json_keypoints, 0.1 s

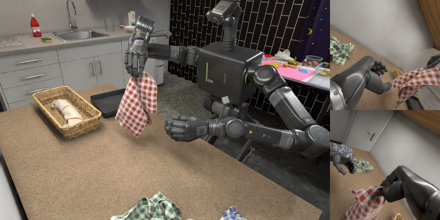R 556 -55 310, 24 20 -95, 72 62 31, 0, tips 16 34 123, 21 48 125, 5 45 124, -12 47 121, -28 49 109. L 534 112 177, 18 -97 -13, -98 -18 -6, 32, tips 15 -23 125, 21 -70 125, 4 -71 125, -13 -71 122, -28 -73 109. Base. Camera 1006 583 603, -59 -64 -50, -75 66 4
{"right": {"points": [527.1, -79.0, 423.6, 548.5, -60.8, 306.6, 563.0, -48.4, 312.8], "thumb": [16.4, 34.4, 123.0], "index": [20.7, 47.8, 124.8], "middle": [4.8, 44.7, 124.1], "ring": [-12.2, 46.7, 121.4], "little": [-27.6, 48.6, 109.5]}, "left": {"points": [511.6, 229.2, 192.3, 507.9, 107.7, 175.1, 559.3, 117.0, 178.0], "thumb": [15.1, -23.1, 124.6], "index": [21.1, -70.3, 125.2], "middle": [3.9, -70.6, 125.5], "ring": [-12.7, -70.9, 121.8], "little": [-27.8, -72.9, 109.2]}, "base": [0.0, 0.0, 0.000]}

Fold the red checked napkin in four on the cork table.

{"right": {"points": [521.6, -76.0, 425.6, 544.9, -60.7, 308.4, 560.8, -50.2, 314.7], "thumb": [16.8, 45.8, 119.8], "index": [20.1, 40.7, 121.7], "middle": [4.9, 42.0, 122.5], "ring": [-12.2, 47.4, 121.3], "little": [-27.5, 48.6, 109.5]}, "left": {"points": [509.7, 218.4, 191.9, 508.6, 96.7, 175.5, 559.5, 106.8, 179.6], "thumb": [15.1, -22.5, 124.5], "index": [21.1, -71.0, 125.2], "middle": [3.8, -71.1, 125.5], "ring": [-12.8, -70.9, 121.8], "little": [-27.7, -72.8, 109.1]}, "base": [0.0, 0.2, 0.000]}
